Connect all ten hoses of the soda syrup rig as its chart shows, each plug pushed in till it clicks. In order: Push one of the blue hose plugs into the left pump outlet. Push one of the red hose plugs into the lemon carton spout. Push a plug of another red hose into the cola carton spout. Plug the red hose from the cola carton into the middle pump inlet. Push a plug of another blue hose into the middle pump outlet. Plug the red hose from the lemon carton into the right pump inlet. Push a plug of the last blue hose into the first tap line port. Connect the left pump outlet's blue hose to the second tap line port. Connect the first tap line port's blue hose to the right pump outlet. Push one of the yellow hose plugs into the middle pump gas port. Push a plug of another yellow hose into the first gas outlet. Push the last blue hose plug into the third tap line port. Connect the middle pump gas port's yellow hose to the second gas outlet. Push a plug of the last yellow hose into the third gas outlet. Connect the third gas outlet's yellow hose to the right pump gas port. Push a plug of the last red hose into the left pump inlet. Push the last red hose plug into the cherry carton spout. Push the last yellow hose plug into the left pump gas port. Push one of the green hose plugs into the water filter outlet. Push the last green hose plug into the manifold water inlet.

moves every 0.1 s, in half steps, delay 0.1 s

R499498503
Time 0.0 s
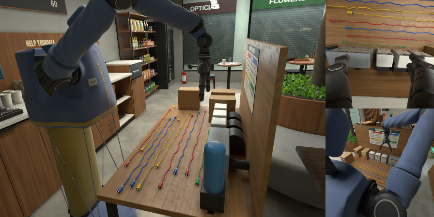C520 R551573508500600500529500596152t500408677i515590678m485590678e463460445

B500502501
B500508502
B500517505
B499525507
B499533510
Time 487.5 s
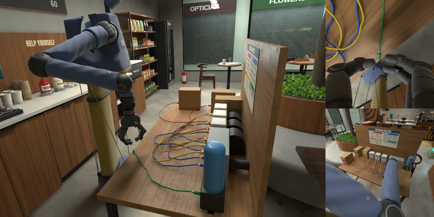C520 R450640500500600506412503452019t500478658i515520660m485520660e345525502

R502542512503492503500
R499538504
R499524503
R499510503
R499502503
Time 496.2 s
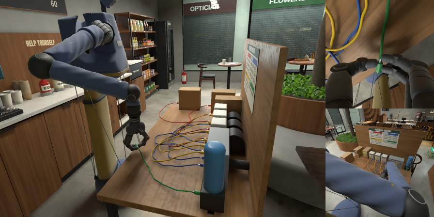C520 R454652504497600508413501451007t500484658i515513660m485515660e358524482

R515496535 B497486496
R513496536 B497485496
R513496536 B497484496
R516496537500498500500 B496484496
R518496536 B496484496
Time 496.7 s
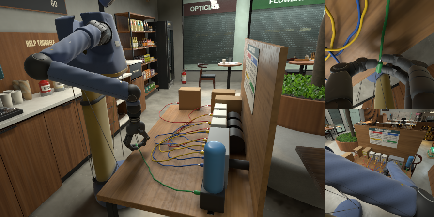C520 R454652504497600508412501452007t500484658i515513660m485515660e360524473

R516496539 B496484496
R516496539499498498500 B497484496
R516498539 B497484496
R516498539502498499500 B496484496
R518496538 B496484496
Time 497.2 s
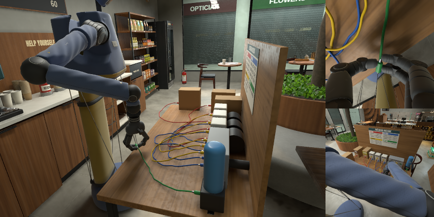C520 R453652504497600508413501452007t500484658i515513660m485515660e361527465

R516496539500498500500 B497484496
R518496538 B497484496
R518498538 B496484496
R518496536500498500500 B496484497
R514498538 B497485497
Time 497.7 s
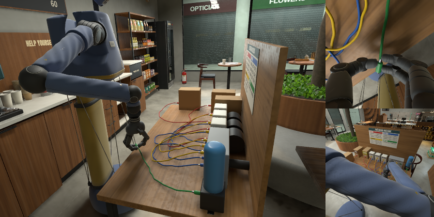C520 R454652504497600508412502452007t500484658i515513660m485515660e360536460

R516496537 B497485496
R516496537 B497485496
R515496535500498500500 B496485496
R515498533 B497486496
R515496533500498500500 B497487497
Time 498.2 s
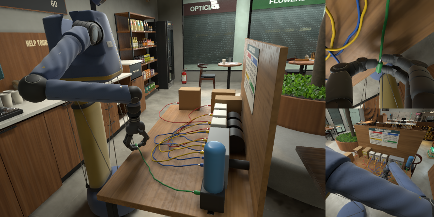C520 R453652505497600509412502452007t500484658i515513660m485515660e360545455

R515496533 B497487497
R514496531498498501500 B497487497
R513498527 B497488497
R510498526e518510503 B497489497
R510496526e520500498 B498489497
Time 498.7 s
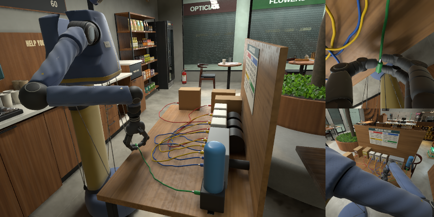C520 R453652505497600508412501452007t500484658i515513660m485515660e361552451

R510496526500498500500e520496496 B498490498
R510498524e518498498 B498491498
R508496520e514498498 B498491498
R508496520e514498498 B498492498
R506498519e511498496 B498493498
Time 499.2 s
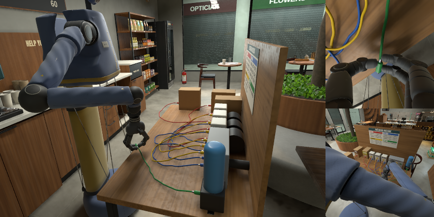C520 R453652505497600508413501452007t500484658i515513660m485515660e364553446

R505496517e510498497 B499494498
R503496516e508498498 B499494499
R504496513e508496498 B499495499
R504496511500498500500e506496498 B499496499
R503496510e501496497 B499497499
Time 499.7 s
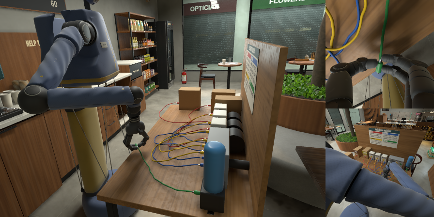C520 R453652505497600508412501452007t500484658i515513660m485515660e366553443

hold
B500499500
R499498504
hold
hold
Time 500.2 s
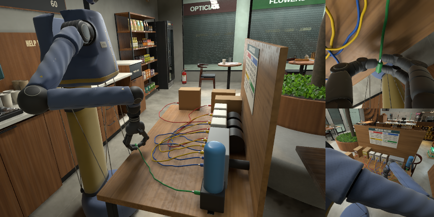C520 R453652505497600508413501451007t500484658i515513660m485515660e366553442

R499496503
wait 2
R499496503
R499490503e500486492
R499480503e506472486
R500464500e512454477
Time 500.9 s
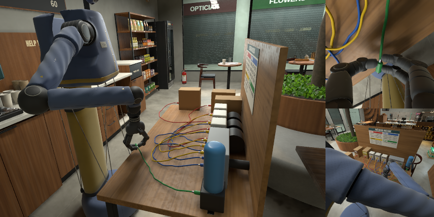C520 R453652505497600508413501451007t500484658i515513660m485515660e366553442

R500452500500502500500e514440472
R505450496500508500500m500493497e516436472
R511456488501514502500e518442476
R521468479501522502500e517450480
R530478474499530503500i500493497e520458483
